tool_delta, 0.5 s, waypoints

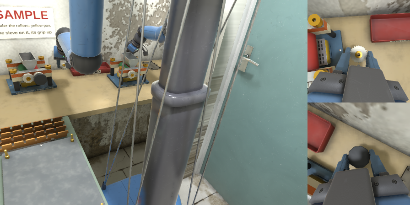R -114 516 1359, -44 88 18, 36 -1 93, 53. L -404 474 1071, -26 82 51, 94 11 32, 42. Base. Camera 572, 6 51 86, 99 -12 0

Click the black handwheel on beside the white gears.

R463534452496502507490 L503524486520551569490 B500500500
